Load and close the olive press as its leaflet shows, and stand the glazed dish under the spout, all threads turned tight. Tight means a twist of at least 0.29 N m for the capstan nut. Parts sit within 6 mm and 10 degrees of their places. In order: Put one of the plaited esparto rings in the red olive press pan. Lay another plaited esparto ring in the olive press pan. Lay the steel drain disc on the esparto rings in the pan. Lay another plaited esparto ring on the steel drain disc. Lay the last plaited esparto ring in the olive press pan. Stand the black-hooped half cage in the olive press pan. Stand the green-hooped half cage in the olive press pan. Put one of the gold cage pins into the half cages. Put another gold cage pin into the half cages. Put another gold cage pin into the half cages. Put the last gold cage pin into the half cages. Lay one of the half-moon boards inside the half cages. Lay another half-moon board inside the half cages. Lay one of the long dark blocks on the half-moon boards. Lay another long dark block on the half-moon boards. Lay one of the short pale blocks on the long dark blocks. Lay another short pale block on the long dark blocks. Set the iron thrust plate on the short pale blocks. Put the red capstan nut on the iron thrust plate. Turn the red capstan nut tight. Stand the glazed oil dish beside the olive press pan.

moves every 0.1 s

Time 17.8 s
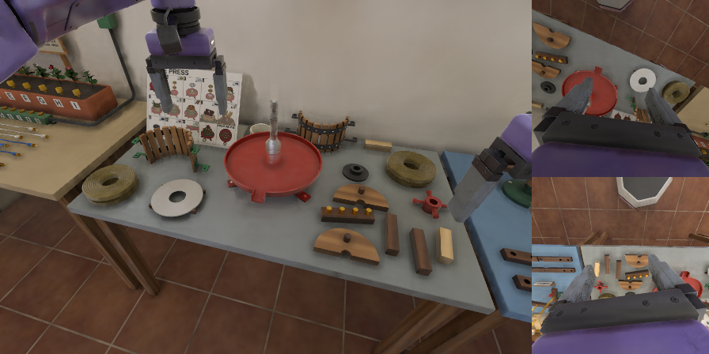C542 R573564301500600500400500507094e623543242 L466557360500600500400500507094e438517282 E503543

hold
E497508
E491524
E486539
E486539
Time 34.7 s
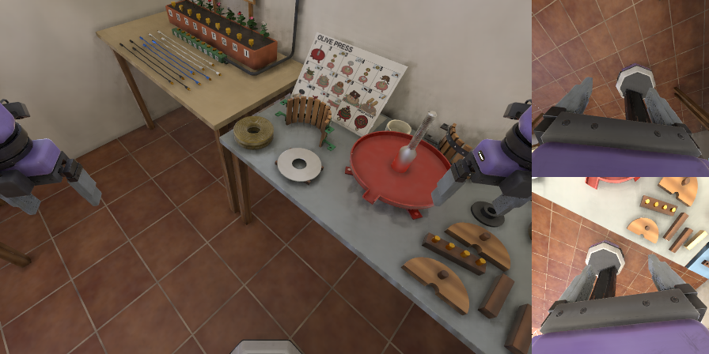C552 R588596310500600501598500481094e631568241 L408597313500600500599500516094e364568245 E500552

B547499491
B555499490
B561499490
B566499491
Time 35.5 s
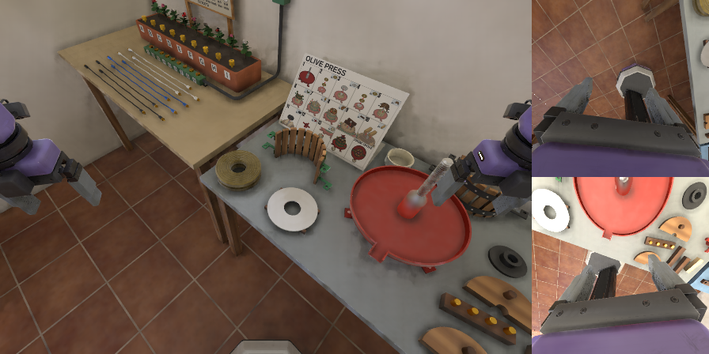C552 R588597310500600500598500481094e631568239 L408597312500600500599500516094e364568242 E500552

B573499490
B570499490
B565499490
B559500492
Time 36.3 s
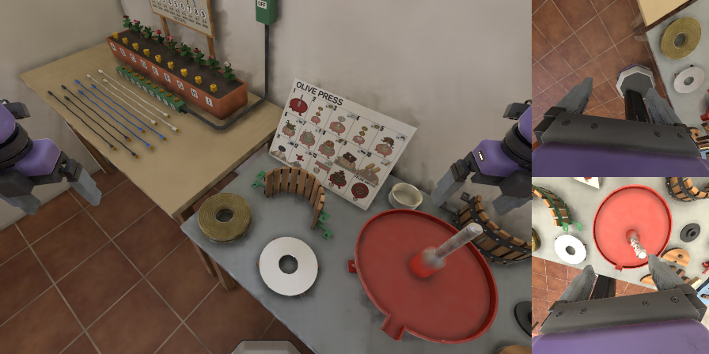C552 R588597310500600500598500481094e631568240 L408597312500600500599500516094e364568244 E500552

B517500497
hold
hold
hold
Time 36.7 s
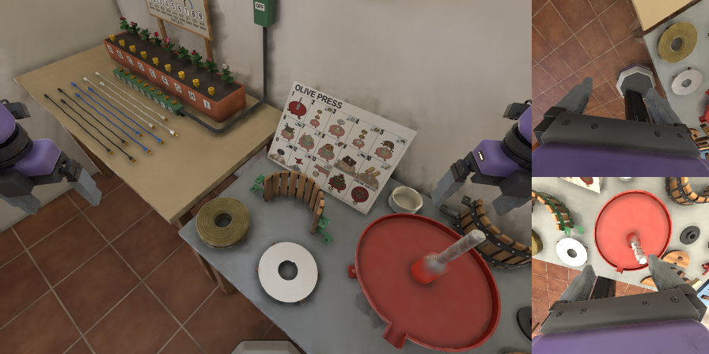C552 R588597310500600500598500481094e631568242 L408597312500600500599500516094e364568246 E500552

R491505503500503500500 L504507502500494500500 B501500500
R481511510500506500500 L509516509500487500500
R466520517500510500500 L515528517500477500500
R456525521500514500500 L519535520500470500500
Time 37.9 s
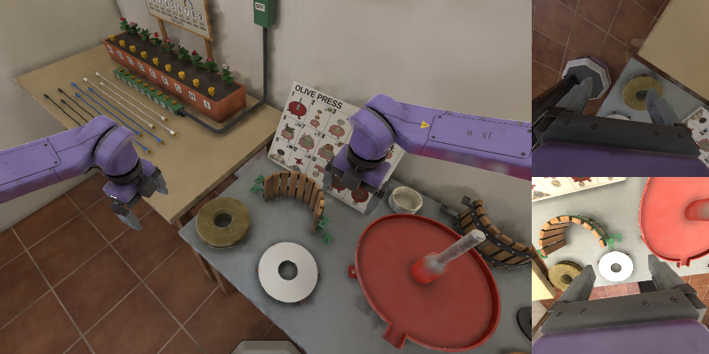C552 R542623331501600500577499436094e612554282 L430634331499600499530501595094e372564271 E500552

R444532525501517501500 L526544524501462499500
R444532525501518501500 L526544524501462499500
R444532525501518501500 L524544521501465499500e520522530
R443531524501518501500 L520543518501470500500
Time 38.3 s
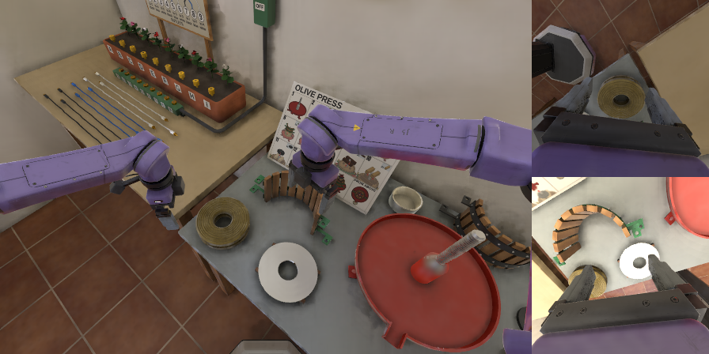C552 R523634340501600500561499421094e595560297 L439650339500600499485501599094e380569283 E500552

R443531524501517501500 L513538512501480500500
R443532524501517501500 L507531507501489500500
R443531525501517501500 L502519502
R444531524501517501500
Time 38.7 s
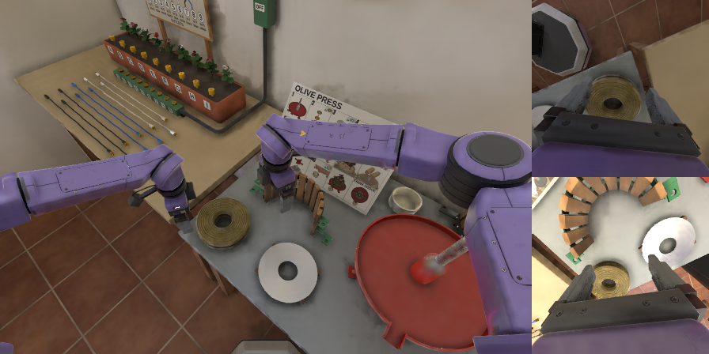C552 R503646349500600499543499410094e575568306 L442660341500600500472500596094e384575288 E500552

R449531522501516500500
R457532518501514500500
R472531513501510500500
R485528507
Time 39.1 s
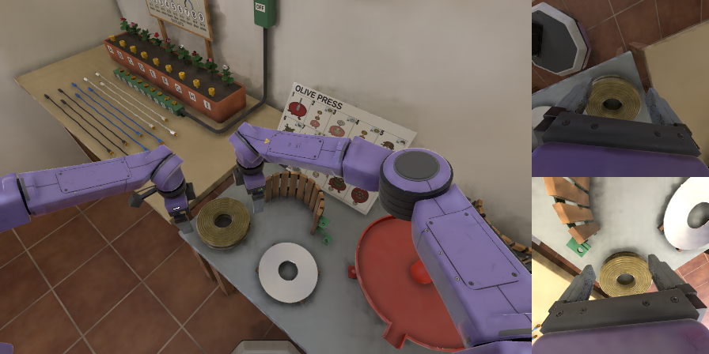C552 R489657355501600499529499404094e555578307 L442660341500600500472500596094e384576288 E500552

R495518503
hold
hold
hold
hold
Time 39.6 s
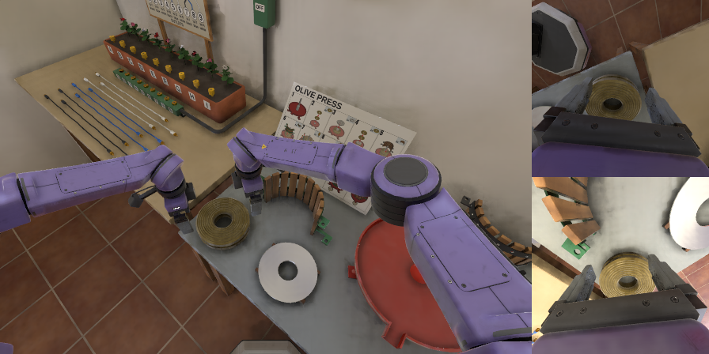C552 R488660355500600500528500404094e552581307 L441660341500600500472500596094e384576288 E500552

hold
hold
R500509499 L502508500
R499518498 L504517500
R499528497 L506527499
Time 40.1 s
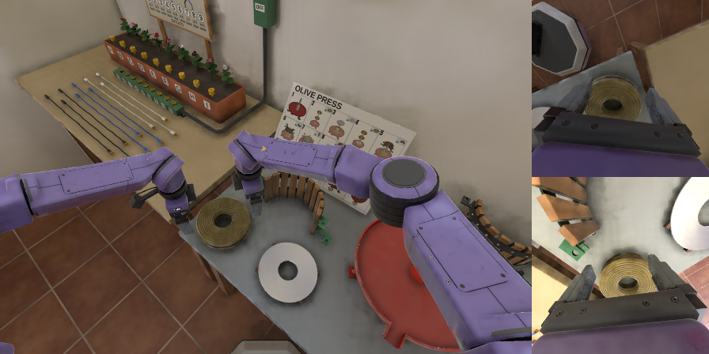C552 R488663355500600500528500404094e552582307 L442663342500600500472500596094e385577289 E500552

R498530497 L507530499
R499528497 L506528499
R498522497 L505522499
R499518499 L502518500501500499500
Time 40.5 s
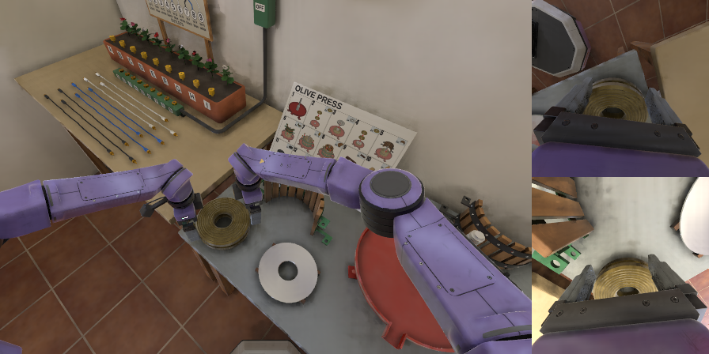C552 R487673354500600500528500404094e549588305 L444672341500600500472500596094e388581291 E500552

R499517499 L501517500
R499517499 L501517501
R499516499 L502516500
R497512499 L504512501
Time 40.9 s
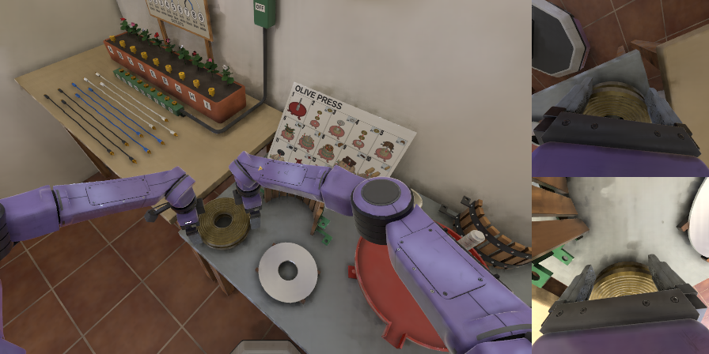C552 R487679354501600500528500404094e547592304 L445679341500600500472500596094e389584291 E500552

R495508499 L506507502
R491503498 L509503503
R490501497 L510501503
L508500502
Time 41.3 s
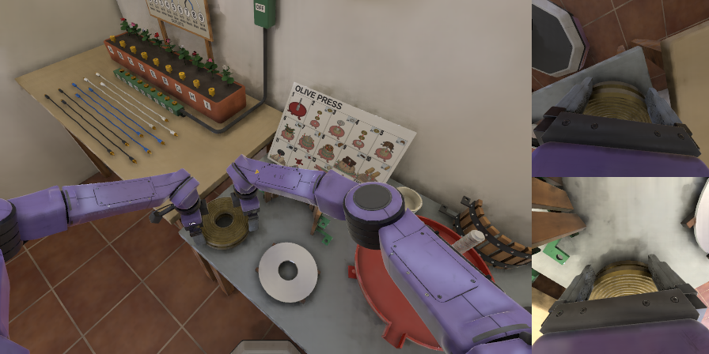C552 R486681354501600500528500404094e544593303 L446681342500600500472500596094e391586293 E500552

R493500498500501501500
hold
hold
hold
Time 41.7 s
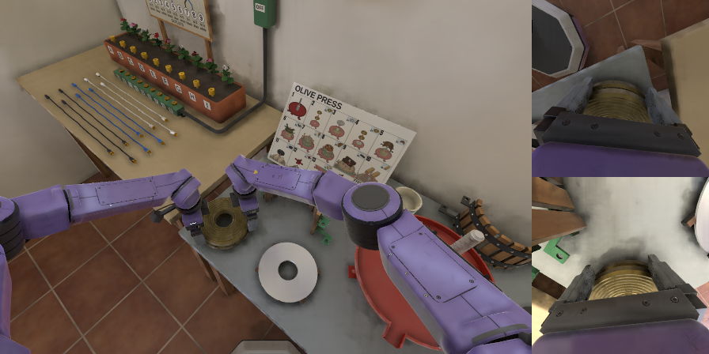C552 R485681354501600500528500404094e543593303 L447680342499600500472500596094e392585293 E500552

R495492497 L506491501
R495482497 L507482501
R499471495 L510471499
R503464491 L514464494
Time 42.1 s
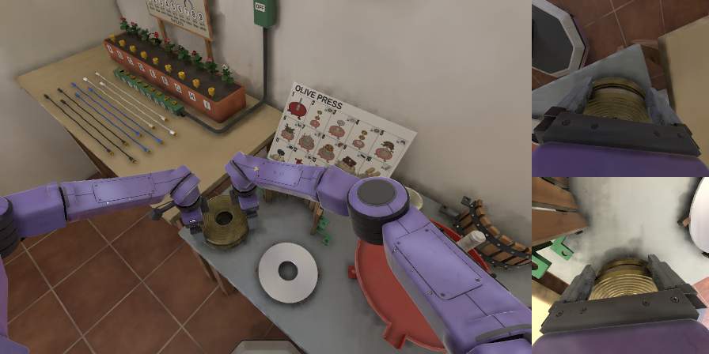C552 R485676353502600500528500404094e546590304 L447676342499600500472500596094e391583292 E500552

R509456486500500502500 L520455489
R514450483 L525449486500499499500
R518445482499500502500 L529445484
R519444481499500501500 L530444483500499499500
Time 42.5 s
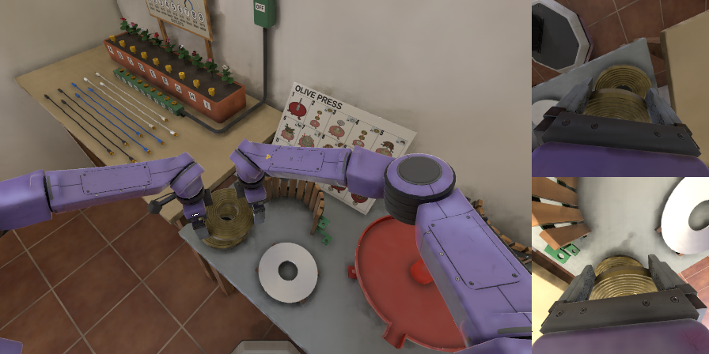C552 R491660349501600501529501404094e560579307 L453660337499600500471499596094e389576293 E500552

R519443481499500501500 L530443482500499498500
R518443481499500501500 L529443482500499498500
R518444481498500502500 L529443482500499498500
R519444481 L529444482
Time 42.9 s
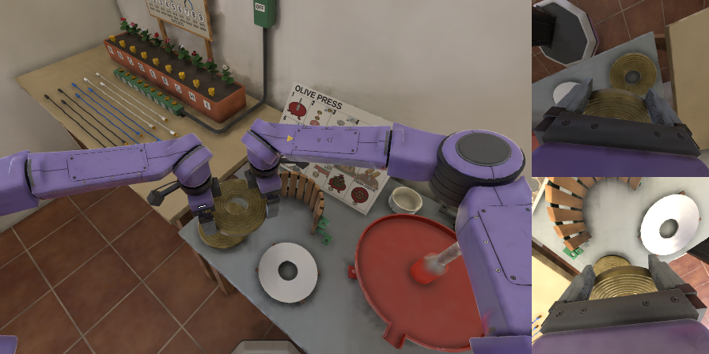C552 R500641343501600502531501405094e572567306 L462641331499600500469499595094e390567293 E500552

R520444481 L530444482500499498500
R520443481499500501500 L530444482
R519443481 L529444482
R519444481 L529444482501499498500
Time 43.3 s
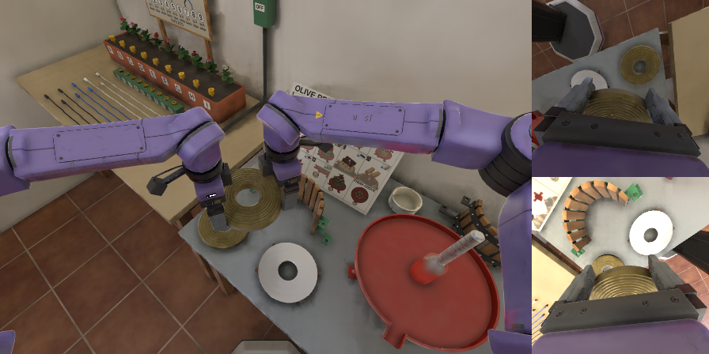C552 R508621337501600502532501405094e583556302 L471621325499600500468500595094e393559294 E500552

R518447482 L528446483
R516451484498500501500 L526450485
R512460486 L522459488500500499500
R508470489 L517470491
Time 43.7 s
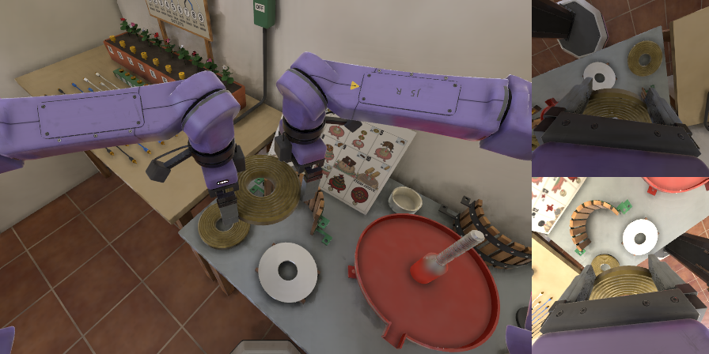C552 R515604332501600501534501406094e590548296 L478604319499600500467500594094e398551296 E500552

R502482492 L512482495
L507491499501500498500
R496497497
hold
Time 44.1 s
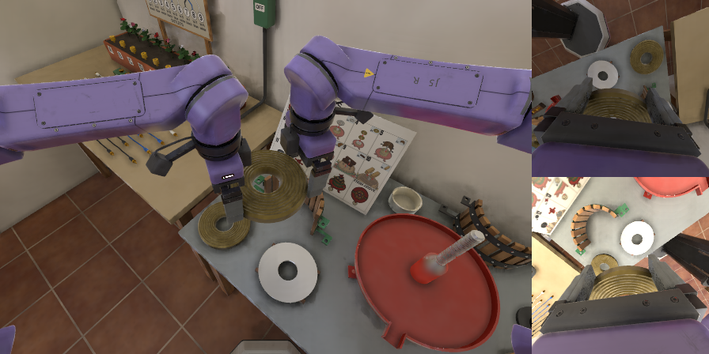C552 R517600331501600501534500406094e592546294 L480600317499600499467500594094e400548296 E500552

R496499497
hold
hold
B500500499
B500500496
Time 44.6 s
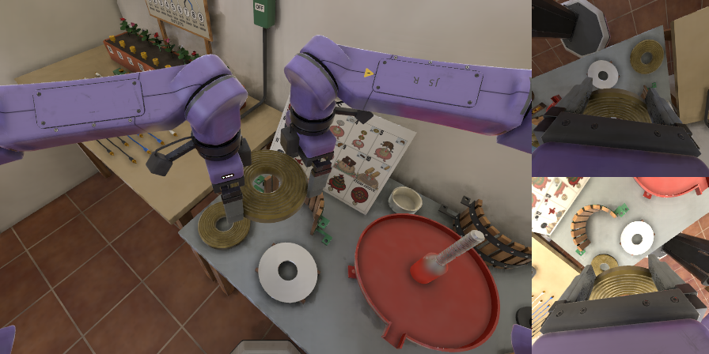C552 R517600331501600501533500406094e592546294 L480600317499600499467500595094e400548296 E500552

B500500493
B500500490
B500500488
B500500486
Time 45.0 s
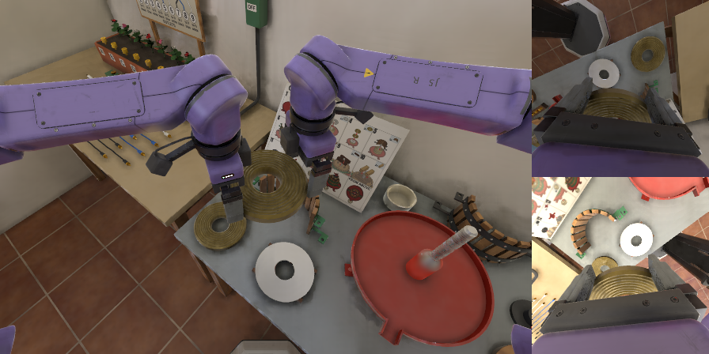C552 R517600331501600501533500406094e592546295 L480600317499600499467500595094e400548295 E500552

B500500484
B499500483
B499500482
L504499501 B500500482
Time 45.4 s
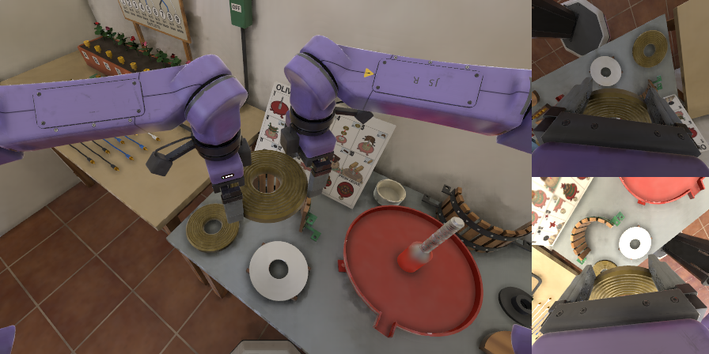C552 R517600331501600501533500406094e592546295 L480600317499600499467500595094e399548295 E500552

B501500482
B500500483
B500500484
B500500486
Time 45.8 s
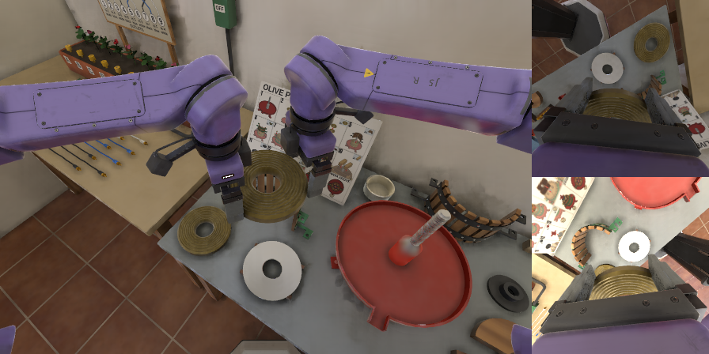C552 R517600331501600501533500406094e592546294 L480600317499600499467500594094e400548295 E500552

B500500488
B500500490
B500500493
B500500495
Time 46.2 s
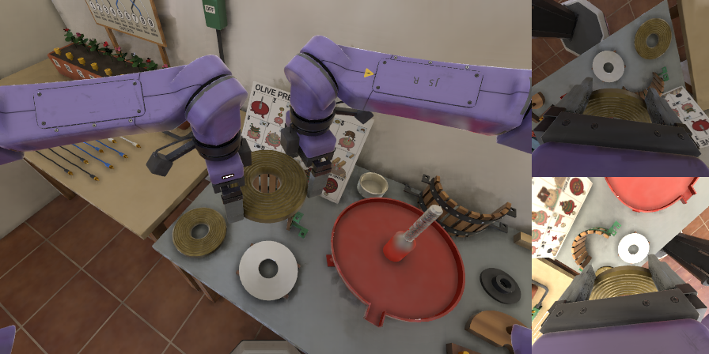C552 R517600331501600501533500406094e592546294 L480600317499600499467500594094e400549296 E500552

hold
B500500498
B500500497
B500500493
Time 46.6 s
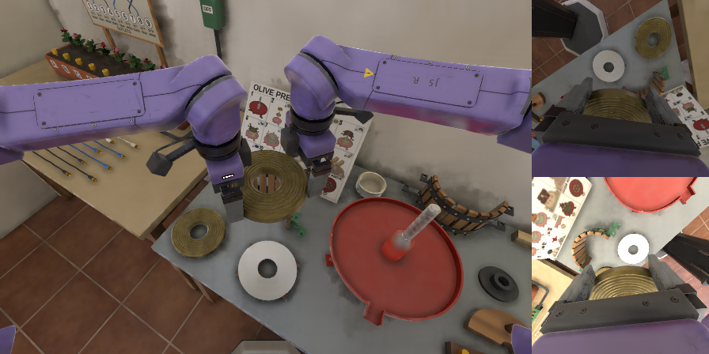C552 R517600331501600501533500406094e592546294 L480600318499600499467500595094e400549296 E500552

B500500490
B500500488
B500500486
B500500484
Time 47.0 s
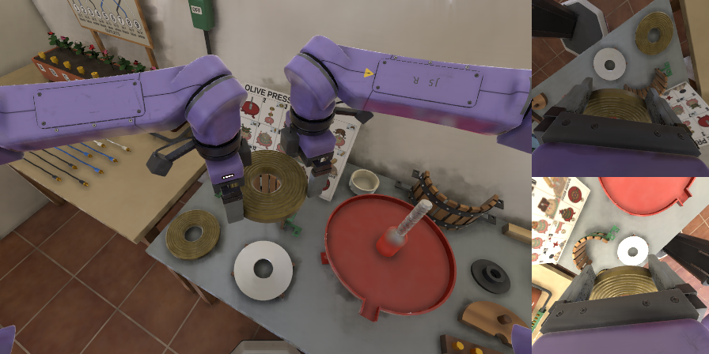C552 R517600331501600501533500406094e592546295 L480600317499600499467500594094e400549295 E500552

B500500483
B500500482
B500500482
B500500482
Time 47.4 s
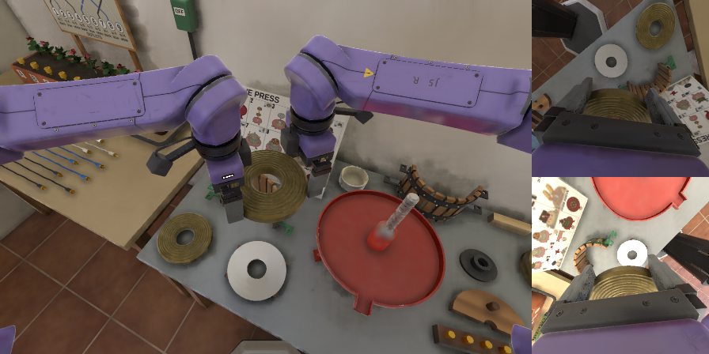C552 R517600331501600501533500406094e592546295 L480600317499600499467500594094e399549295 E500552

B500500483
B500500484
B500500486
B500500489
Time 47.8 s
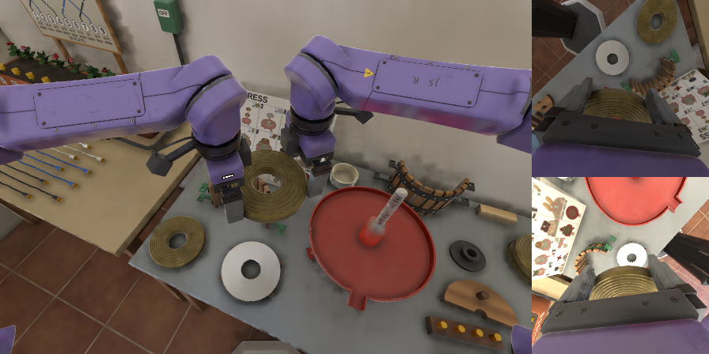C552 R517600331501600501533500406094e592546295 L480600318499600499467500594094e400549295 E500552

B500500491
B500500493
hold
B500500498
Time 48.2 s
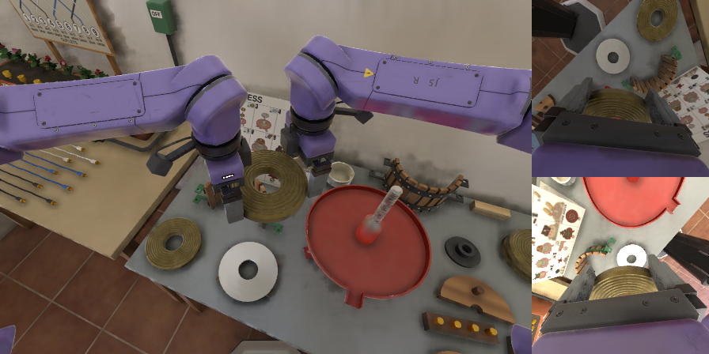C552 R517600331501600501533500406094e592546294 L480600318499600499467500594094e400549296 E500552

B500500498
B500500495
B500500493
B500500490
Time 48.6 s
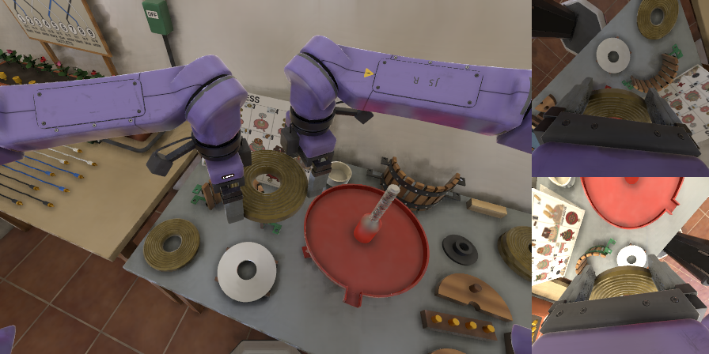C552 R517600331501600501533500406094e592546294 L480600318499600499467500595094e400549295 E500552

B500500488
B500500485
B500500484
B500500483
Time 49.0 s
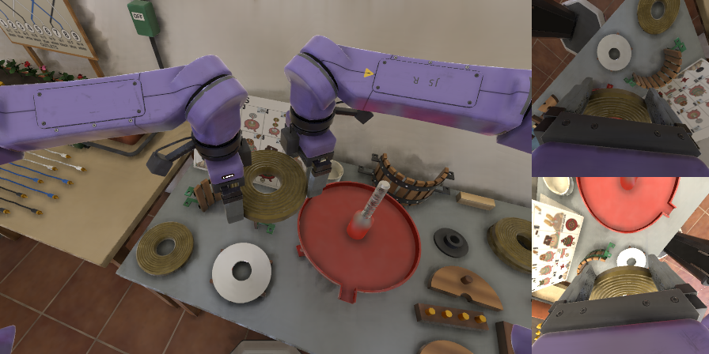C552 R517600331501600501533500406094e592546295 L480600318499600499467500594094e400549295 E500552

B500500482
B500500482
B500500482
B500500483
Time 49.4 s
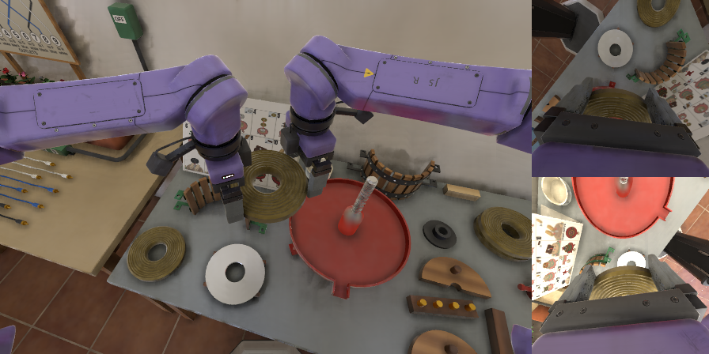C552 R517600331501600501533500406094e591546295 L480600318499600499467500594094e399549295 E500552

B500500485
B500500487
B500500489
B500500491
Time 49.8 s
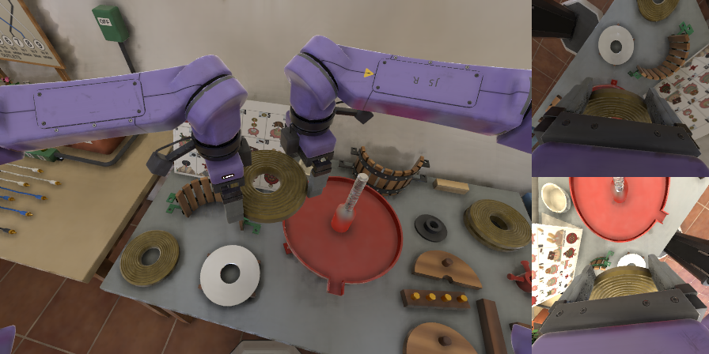C552 R517600331501600501533500406094e592546294 L480600318499600499467500594094e400549295 E500552

B500500493
hold
B500500498
B500500498
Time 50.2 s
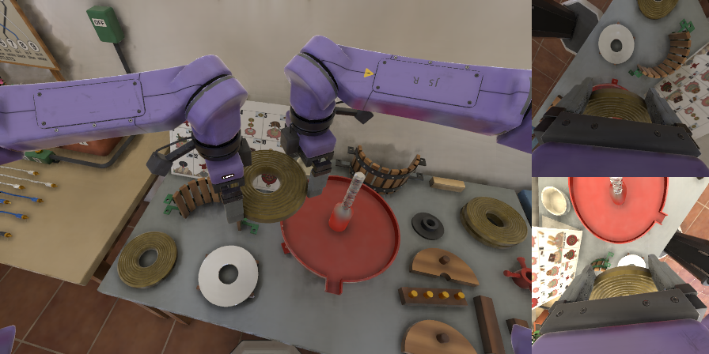C552 R517600331501600501533500406094e592546294 L480600318499600499467500594094e400549296 E500552

B500500495
B500500492
B500500489
B500500487
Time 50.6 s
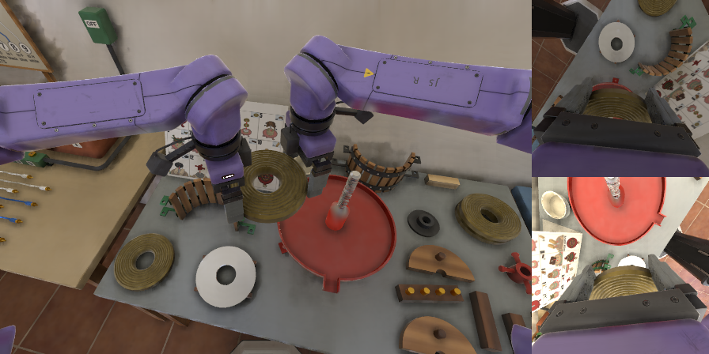C552 R517600331501600501533500406094e592546295 L480600318499600499467500595094e400549295 E500552

B500500485
B500500484
B500500483
B500500482
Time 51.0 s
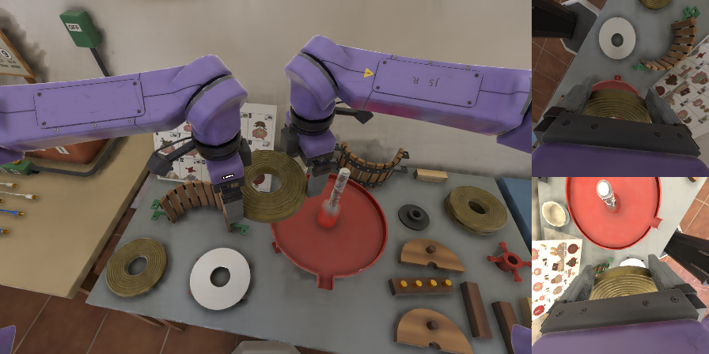C552 R517600331501600501533500406094e592546295 L480600318499600499467500594094e400549295 E500552

B500500482
B500500483
B500500484
B500500485
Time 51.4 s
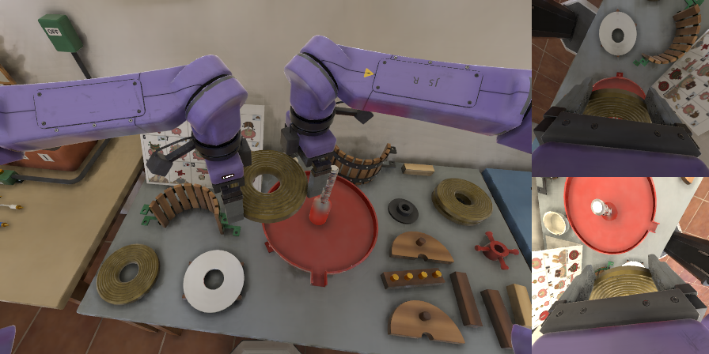C552 R517600331501600501533500406094e591546295 L480600318499600499467500594094e400549295 E500552

B500500487
B500500489
B500500492
B500500494
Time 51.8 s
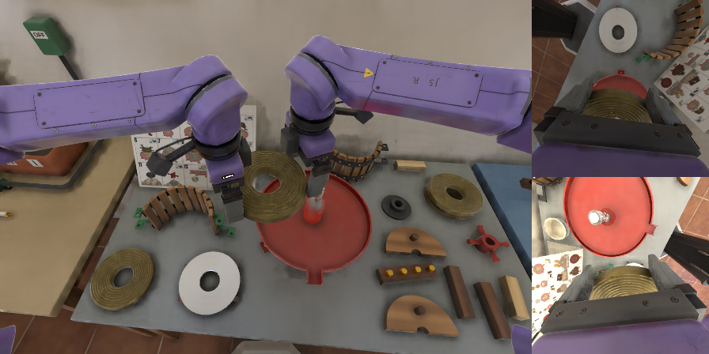C552 R517600331501600501533500406094e592546294 L480600318499600499467500594094e400549296 E500552

hold
B500500497
B500500495
B500500491
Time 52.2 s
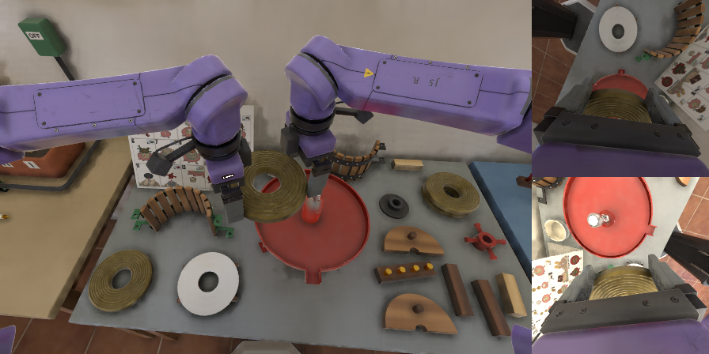C552 R517600331501600501533500406094e592546294 L480600318499600499467500595094e400549295 E500552

B500500487
B500500485
B500500484
B500500485
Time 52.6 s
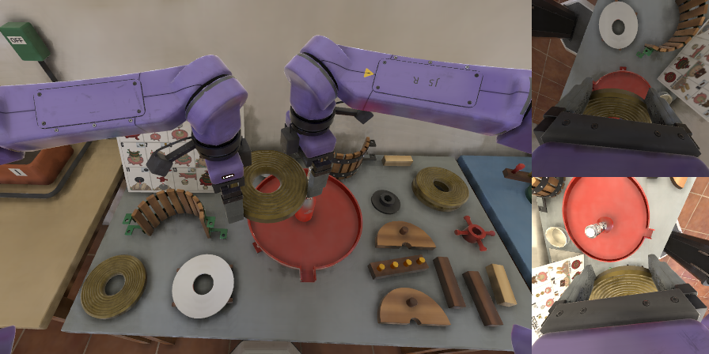C552 R517600331501600501533500406094e591546295 L480600318499600499467500594094e399549295 E500552

B500500486
B500500490
B500500494
hold
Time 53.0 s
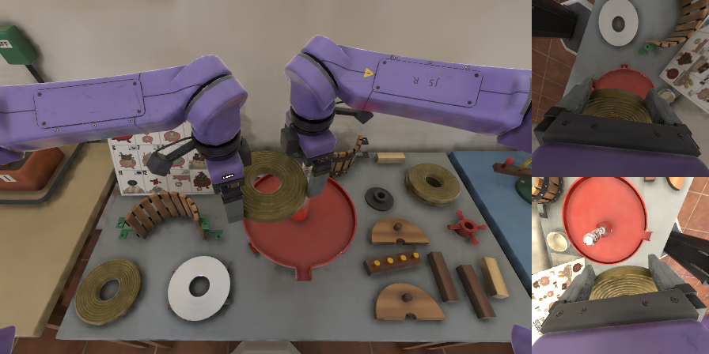C552 R517600331501600501533500406094e592546294 L480600318499600499467500594094e400549296 E500552

hold
hold
R503499503499502502500 L510498509501501499500
R511499510500504502500 L517498518501503499500
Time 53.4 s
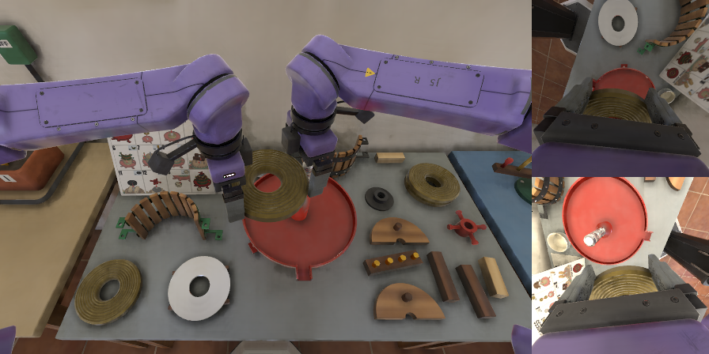C552 R518600332501600501533500405094e593546294 L482600319499600499468500595094e401548296 E500552

R523499520500506502500 L528498531501505499500
R532499528500508501500 L536499540501507498500
R538500533499509501500 L542500546501508498500
R539501535500509501500 L544501548501508498500
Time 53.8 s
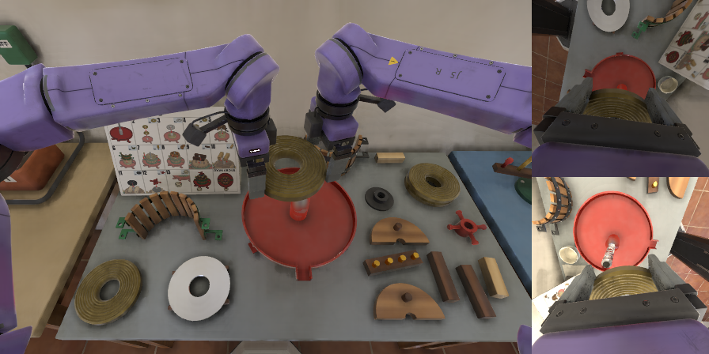C552 R530600342501600500525500403094e597547292 L492600332499600499476501597094e413547301 E500552

R535503532500509501500 L540503544501508498500
R529505527500508501500 L535505537502506498500
R518510517 L524510524502504498500
R508513509500503501500 L515513513
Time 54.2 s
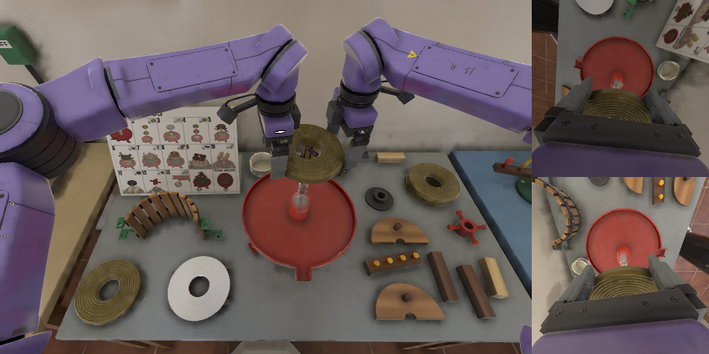C552 R541603351501600500518500402094e599548290 L503603344499600499483500599094e428549305 E500552

R500510502500502501500 L508510505501501498500
hold
hold
L504499500501500499500
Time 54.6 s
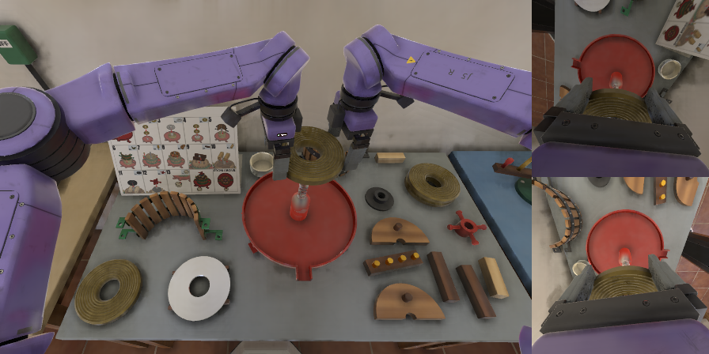C552 R542605351501600501517501401094e600550291 L504605345499600500484500599094e430550306 E500552

hold
hold
L503498500
hold
L503498499
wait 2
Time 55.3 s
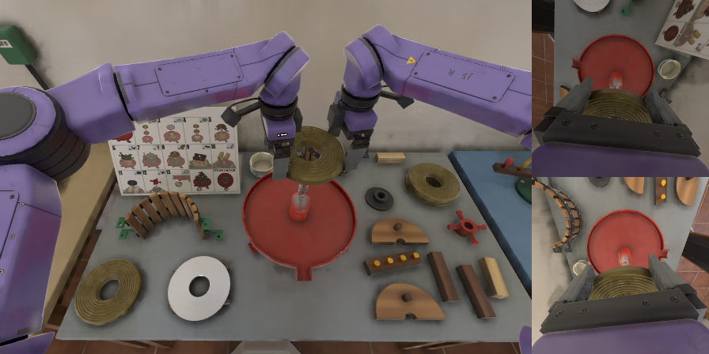C552 R542605351501600501516501401094e600550291 L503605345499600500485500599094e430550306 E500552

R496510497 L504509499
R497521496 L504521498
R497536496 L505535498
R497545497 L505544499
